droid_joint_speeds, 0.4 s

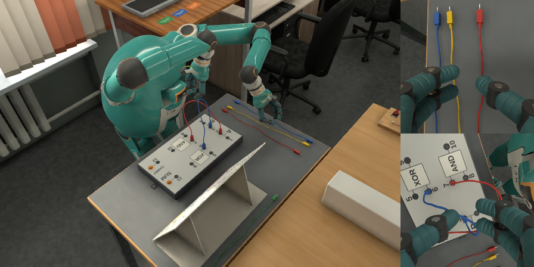R joints 150 55 -94 111 -38 92 106, 306 -69 270, -20 -13 -97, -89 44 13, 17, tips 0 -17 145, 12 17 146, -12 16 146. L joints 107 54 -76 108 -114 87 -28, 569 119 114, 49 12 -86, -21 -95 -25, 17, tips 0 17 146, 12 -16 147, -12 -17 146. Torso joints 433. Base. Camera 951 -895 1109, -43 56 -71, 82 56 -5

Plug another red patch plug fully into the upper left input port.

[0.00, -0.19, -0.12, -0.20, 0.23, -0.07, 0.50, 0.86, 0.000, 0.000, 0.000, 0.000, 0.000, 0.000, 0.000, 0.000, 0.000, -0.17, 0.08, -0.10, 0.02, -0.64, -0.55, -0.30, 0.87, 0.000, 0.000, 0.000, 0.000, 0.000, 0.000, 0.000, 0.000, 0.000, 0.000, 0.000, 0.000, 0.000]
